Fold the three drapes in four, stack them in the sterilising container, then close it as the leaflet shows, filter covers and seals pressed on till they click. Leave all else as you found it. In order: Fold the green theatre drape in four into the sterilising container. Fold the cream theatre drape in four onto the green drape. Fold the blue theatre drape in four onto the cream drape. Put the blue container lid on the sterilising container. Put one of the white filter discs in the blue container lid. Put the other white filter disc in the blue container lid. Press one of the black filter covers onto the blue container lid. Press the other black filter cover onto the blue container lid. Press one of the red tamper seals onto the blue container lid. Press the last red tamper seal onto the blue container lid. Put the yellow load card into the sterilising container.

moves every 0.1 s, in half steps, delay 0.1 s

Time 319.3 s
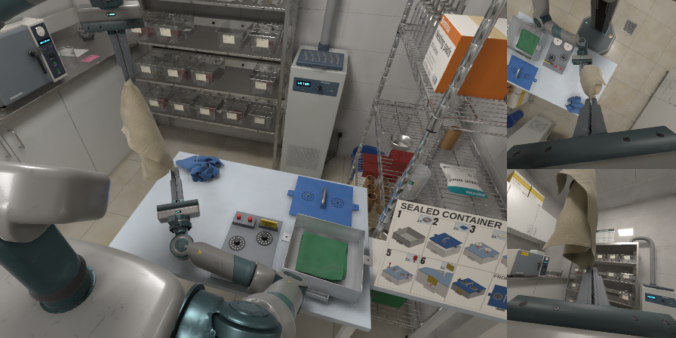C543 R431669431478463590597500523002e525707342 L417587429500600500406500465002e349550388

R502466498e502464504 L502466496e504470504
R502446496e502448504 L502446496e506452503
R502432496e501442506 L502432496e508444501
R502432496e500440504 L502432496e508444503
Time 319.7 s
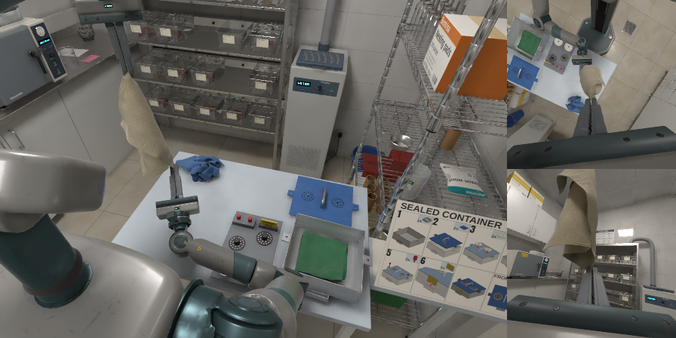C543 R431664432478463590597500523002e525702342 L417581429500600500406500465002e349546388

R502434498e500440504 L502436496e508444503
R502440498e500442502 L502440498e506444503
R502442498e500442502 L502442498e506444503
R500444496e500442500 L502442496e504446504
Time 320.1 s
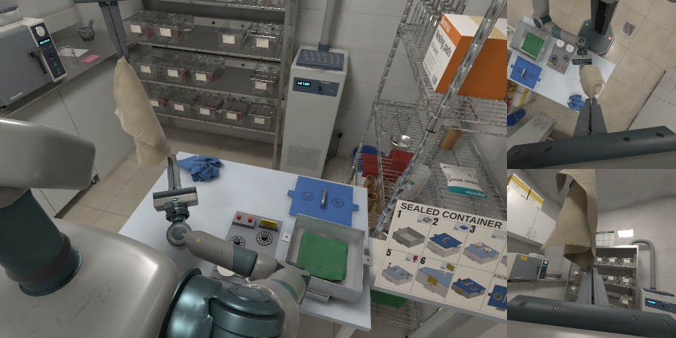C543 R432653432478463590597500523002e525693342 L417571429500600500406500465002e349537387

R502444496e500442500 L502444496e502446504
R502452496e500444498 L502452496e499448506
R502466496e502458496 L502468496e499462506
hold
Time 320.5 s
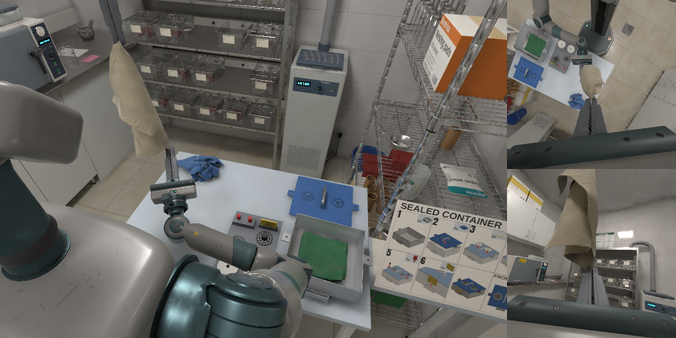C543 R431645431478463590597500523002e525684342 L417563429500600501406500465002e349528387

R502494498
hold
hold
hold
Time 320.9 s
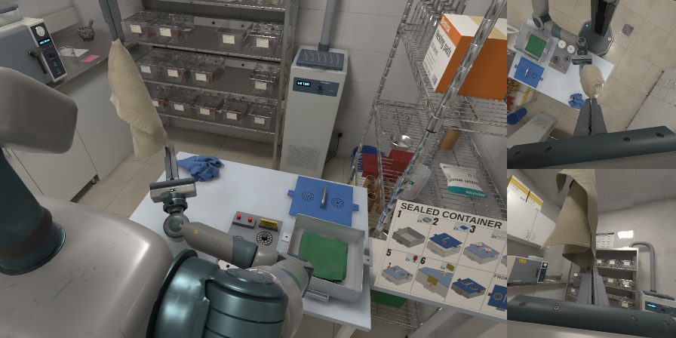C543 R431644431478463590597500523002e525681342 L417562429500600500406500465002e349525388

hold
hold
Re508484517 L502496496
Re516462541
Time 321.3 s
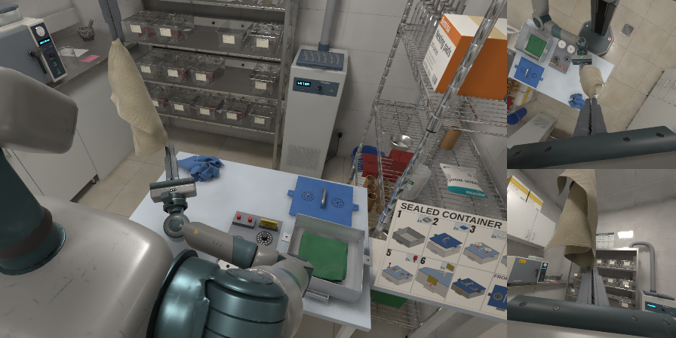C543 R432644431478463590597500523002e525681342 L417562429500600500406500465002e349525388

R500498498e524440562
R500498498e525428574
Re522420578
Re516416577
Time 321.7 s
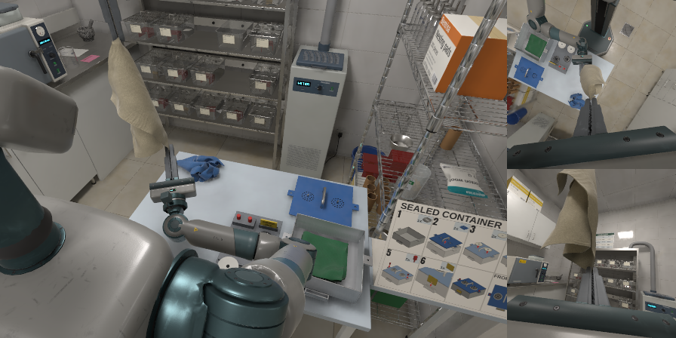C543 R431644431478462590597500523002e528674349 L417562429500600500406500465002e349525388

Re509412575
Re503410574
Re497410571
Re489408569
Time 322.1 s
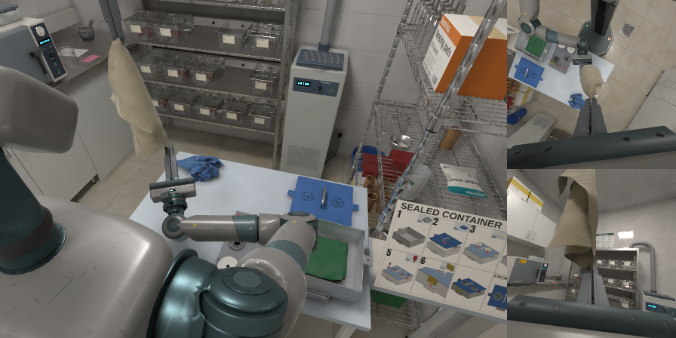C543 R431644431478462590597500524002e530661361 L417562429500600500406500465002e349525388

Re482406566
Re476406563
Re470406559
Re463406556
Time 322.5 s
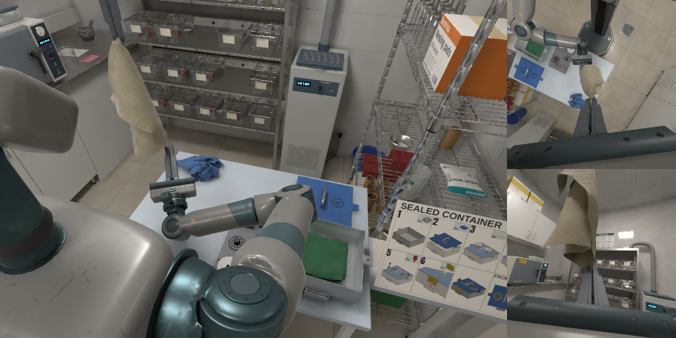C543 R431644431478462590597500524002e527646372 L417562429500600500406500465002e349525388

Re457408552
Re450410547
Re446410543
R504496498498500500500e447412537 L502500496
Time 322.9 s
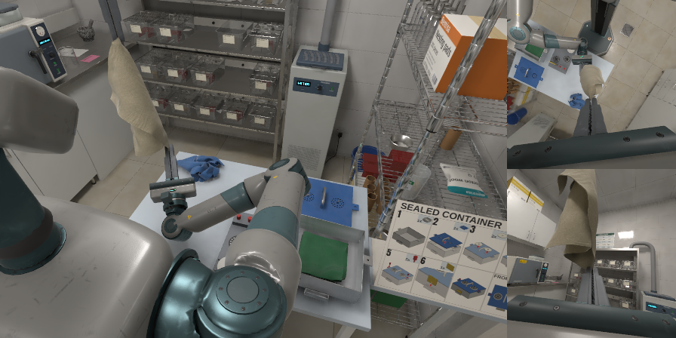C543 R431644431478462590597500524002e521632381 L417562429500600500406500465002e349525388

R508490499491494495500e480412526 L494512497500498500500
R510486501483488490500e515412515 L486524499500496500500
R514480501475482486500e551408503 L480534502500494500500
R514480501472478485500e564400498 L478538502500492500500
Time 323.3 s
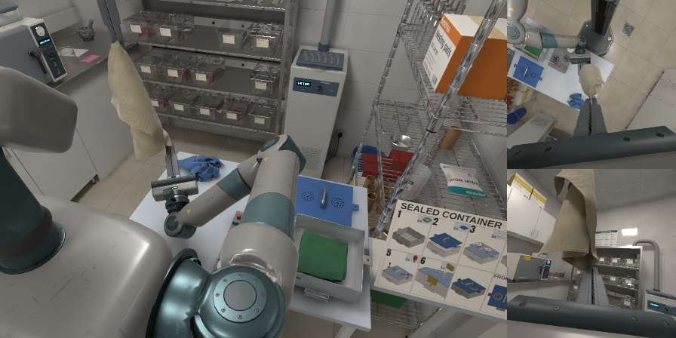C543 R432643432474468591596498527002e516617385 L415564429500600500407501464002e347526388

R516478500472476485500 L476540502500492500500
R514478499472476483500 L476540502500492500500
R514478499472478483500 L474540505
R514478497470478483500 L474540503500494500500
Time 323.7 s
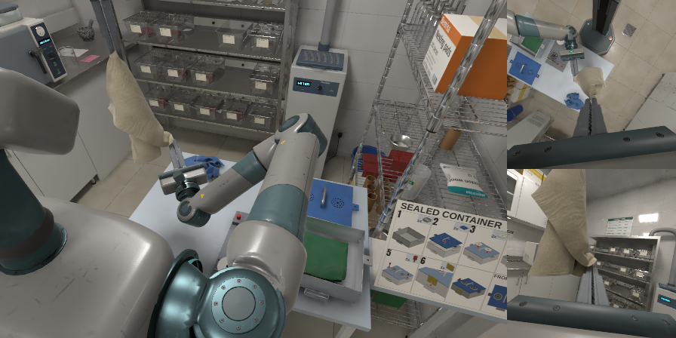C543 R434640432460485590592495539002e526602385 L411571430500600501408501460002e342529388

R516478496470478483500 L476540502500494500500
R516478494470476483500 L476540502500492502500
R516478494470476483500 L476540502500492502500
R518478494470476483500e542382454 L476540504500492500500
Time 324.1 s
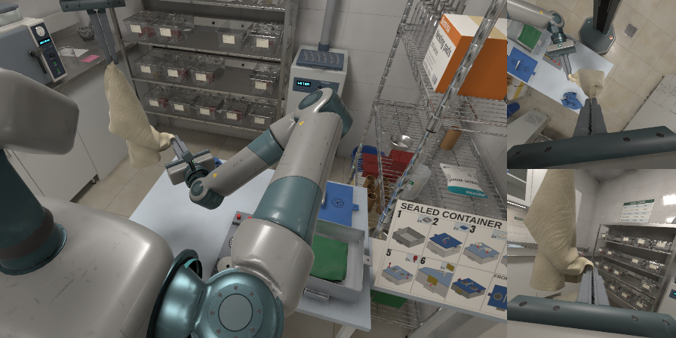C543 R436637433449503586586494551002e535584381 L407578431500600500410500457002e337533389

R518478494470476485500e537384450 L476540504500492500500
R518478494470476483500e533392447 L474540505500492500500
R518480494470478483500e531400445 L474542503500494500500
R517478492470478483500e527410445 L476540502500494500500
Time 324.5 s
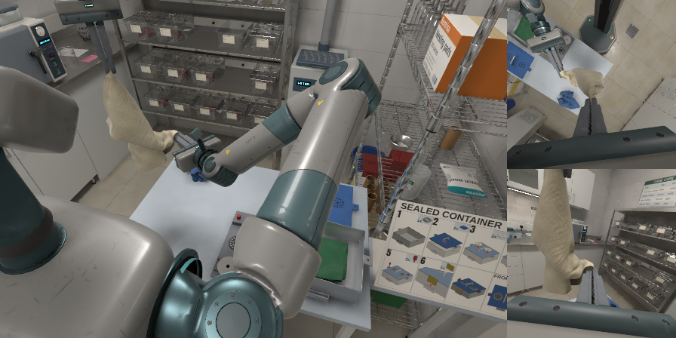C543 R438634432440519578579495561002e542565373 L404584432500600500412500453002e333536389

R517478492472478483500e523418448 L476540502500494500500
R517478492472478483500e517424450 L476542502500492500500
R513478491474478478500e494420456 L486548499497490494500
R507476489477480472500e468410461 L498556496493488491500
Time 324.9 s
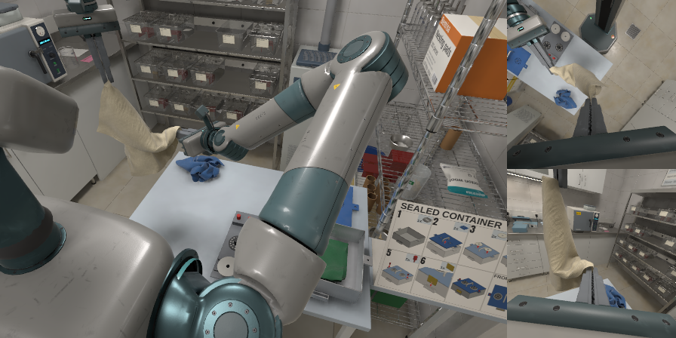C543 R441631432434538564569499572002e546551365 L399591433500600500413500450002e328540389

R501476488481482468500 L506562495490486485500
R497476488483482466500 L509566493490486483500e475540508
R497476490483484466500 L511566493492486481500
R497476488483484466500 L511564491492486481500
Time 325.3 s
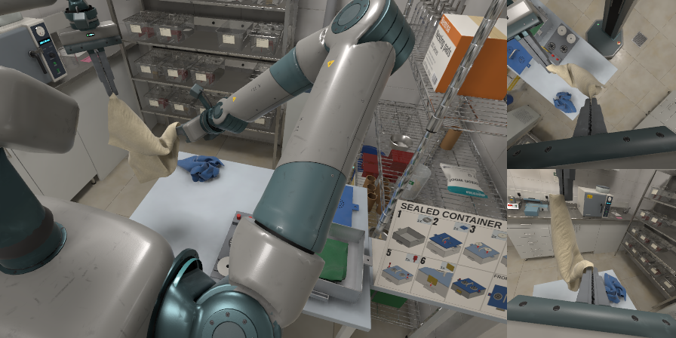C543 R441627430436556552561496579002e539536358 L400602433508600496418504444002e324546390

R499474488485484465500 L513564493492486481500
R501472488485482465500 L513564493490486481500
R503474490485482465500 L513564493490486483500
R503474490483482466500 L513564493490486483500
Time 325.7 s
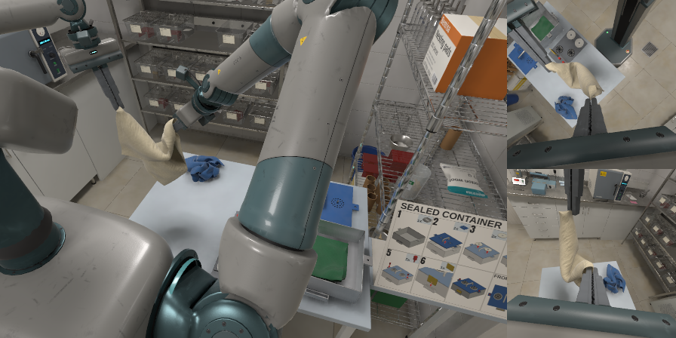C543 R441624429444572541553493585002e527524353 L401612432519598492423510437002e318553391

R503474490483484466500 L513564493492486483500e476544502
R503472488483484466500 L514564495492486481500e476542500
R503470488485484467500 L511564493492486481500e476544500
R503470488485482467500e438490506 L511564493490486481500
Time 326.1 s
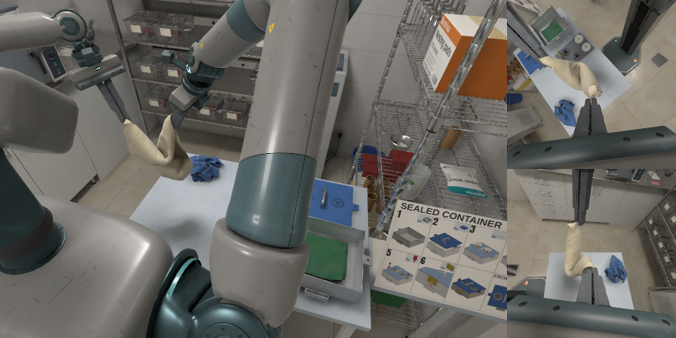C543 R441620428454583530544492589002e516517350 L403622432527596490428513432002e314560391

R503470488485482467500e449500513 L514564495490486481500
R503472490483482466500e456510520 L514564495490486483500
R505472489483484466500e458518526 L514564495492486483500
R505470489483484466500e459524532 L514562495492486483500
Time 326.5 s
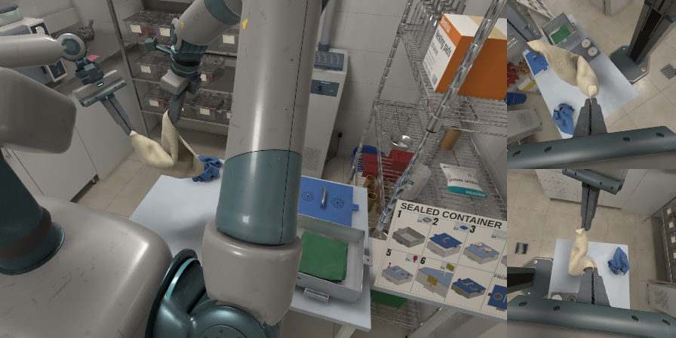C543 R441615427470594517533493594002e507515351 L405634432539591487436516425002e310568391

R505470489485484465500e459526534 L512562495492484481500
R505468489485484465500e458530538 L512562495490484481500
R505468489485482465500e456534540 L512562495490486481500
R507470491485484467500e456538540 L512560495492486483500
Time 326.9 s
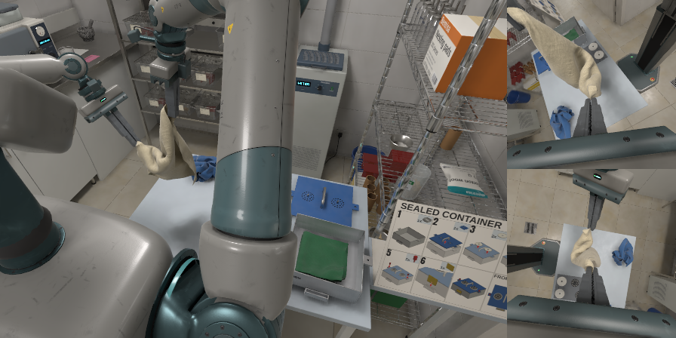C543 R442611426485599508524496597002e501518355 L406643431548587486443518420002e306575390

R507478493488488477500 L510542495495490488500
L506524495
hold
hold
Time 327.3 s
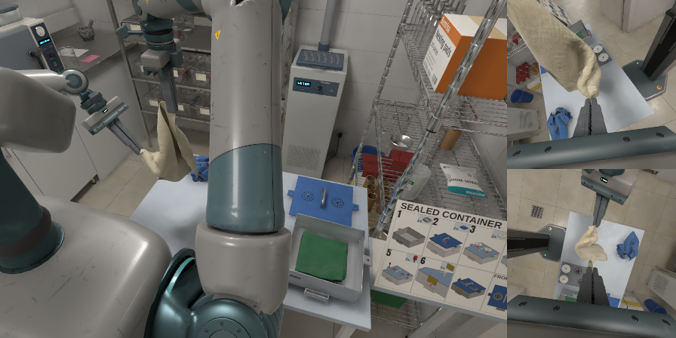C543 R442608425499600500517500599002e496522359 L407651431555582486449519416002e304581389

hold
hold
hold
hold
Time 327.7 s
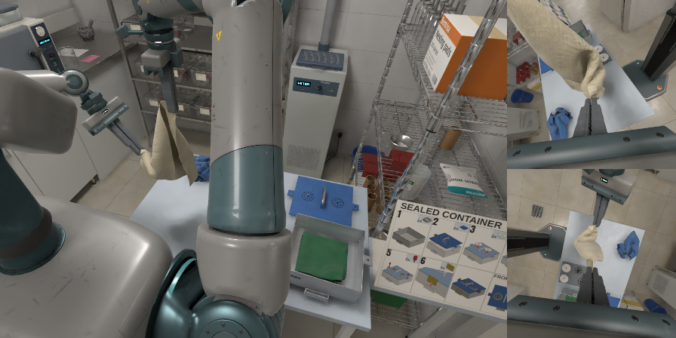C543 R442608425499600500517500599002e495522359 L408651431555582486449519416002e304581389

L504498500
R502498496
hold
hold
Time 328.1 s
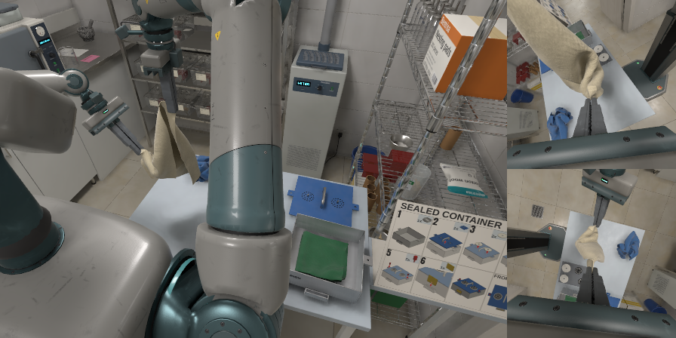C543 R442608425499600500517500599002e495523359 L408651431555582486449519416002e304581389

hold
hold
L502498498500500500540
L502498496500500500540
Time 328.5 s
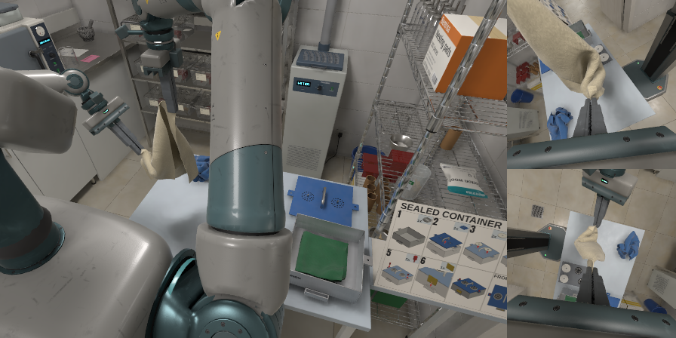C543 R442608425499600500517500599002e495523359 L408651431555582486449519416002e304581389

L504498496500500500534
hold
hold
L502496498
